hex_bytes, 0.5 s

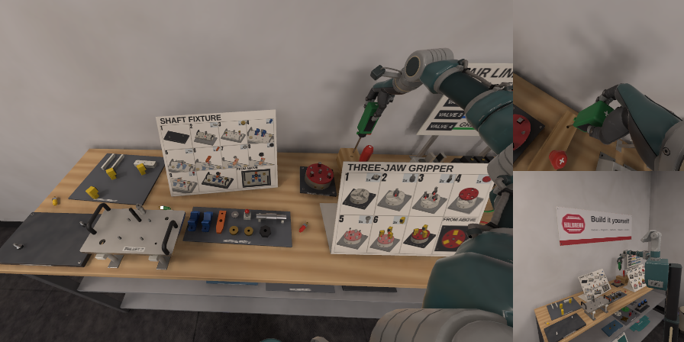R 394 390 630, -1 100 0, 2 0 100, 36, tips 15 20 124, 23 70 125, 7 70 125, -10 41 57, -21 40 52. Base. Head -20 47. Camera 664, 0 73 68, 100 0 0

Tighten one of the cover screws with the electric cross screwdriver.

8A679571D8057F38FCC7E8008008008008008008008008008028107F77FA80C7FB800800800800800
